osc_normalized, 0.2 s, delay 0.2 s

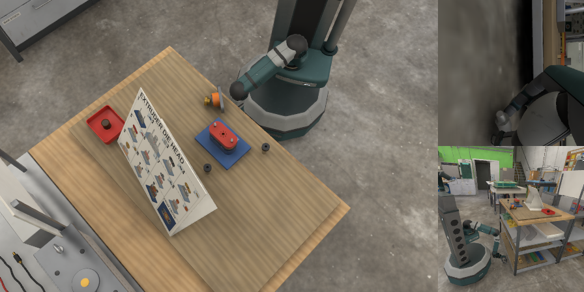R 382 -309 14, -3 -61 -80, 100 -5 0, 13, tips 15 27 124, 16 67 126, 6 44 68. Base. Camera 1273 -66 2137, -38 -9 -92, -27 96 1

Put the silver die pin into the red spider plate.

[0.000, 0.000, 0.000, 0.000, 0.000, 0.000, 0.88, 0.000, 0.013, 0.000, -0.003, -0.018, 0.000, 0.000, -0.003, 0.022, 0.000, 0.000, 0.000]
